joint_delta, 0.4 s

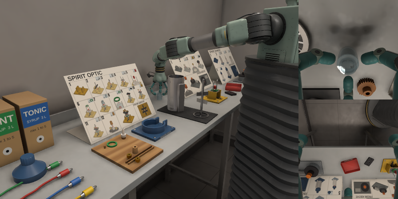R joints -18 128 21 111 -83 91 93, 394 -382 371, 0 0 -100, 0 100 0, 142, tips 0 -82 147, 71 41 147, -71 41 147. L joints 72 39 -87 50 -122 89 -42, 601 396 34, 0 0 -100, 88 -47 0, 46, tips 0 31 133, 27 -16 133, -27 -15 133. Torso joints 479. Base. Camera -671 910 458, 90 -31 -32, -33 -94 -1

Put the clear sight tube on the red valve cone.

L483489504477505480496500t500500500i500500500m500500500 B500500500
